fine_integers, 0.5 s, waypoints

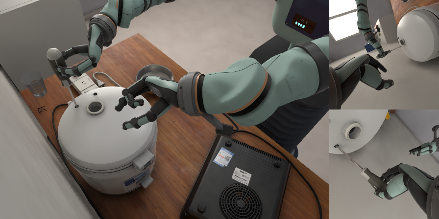R 742 -268 392, 97 -24 -8, 24 97 -2, 23, tips 13 20 105, 20 56 105, 5 56 105. L 723 -47 427, 85 -25 -47, 28 96 0, 15, tips 13 -20 104, 13 -59 105, 5 -37 62. Camera 834 185 778, -39 -45 -80, -76 65 1
74179,-26786,39213,1820,16459,-1981,2336,1266,1985,10463,1951,5595,10544,465,5568,10531,72312,-4675,42681,2938,20417,-1768,1536,1285,-1991,10438,1259,-5895,10504,505,-3678,6249

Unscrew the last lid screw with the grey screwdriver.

74365,-26662,39529,2191,16587,-2346,847,1691,3777,9969,1893,4622,10254,457,4771,10228,72396,-4719,42648,2938,20422,-1768,1511,1296,-1987,10440,1242,-5918,10505,499,-3675,6276
